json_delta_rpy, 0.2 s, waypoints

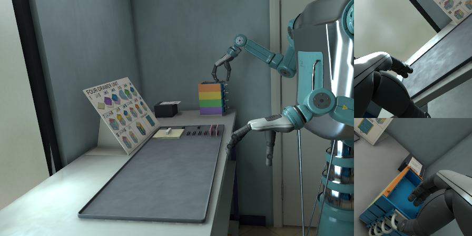R 356 -597 998, 0 0 -100, 95 -31 0, 41, tips 15 19 124, 21 75 126, 5 75 126. L 388 243 883, 42 0 -91, -91 0 -42, 96, tips 15 12 123, 21 -106 124, 4 -106 125. Base. Camera 532 989 1184, 6 -97 -23, -99 -3 -9

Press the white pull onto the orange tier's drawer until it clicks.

{"right": {"position": {"x": 6.8, "y": 0.6, "z": -2.4}, "rotation": {"roll": 1.2, "pitch": 3.4, "yaw": -0.4}, "grip": 0.57, "thumb": {"thumb_x": 0.1, "thumb_y": -7.5, "thumb_z": 0.1}, "index": {"index_x": 0.0, "index_y": 6.5, "index_z": -0.1}, "middle": {"middle_x": -0.5, "middle_y": 5.6, "middle_z": -0.1}}, "left": {"position": {"x": 0.0, "y": -0.1, "z": 0.0}}, "base": {"forward": 0.0, "left": 0.2, "turn_left": 0.0}}
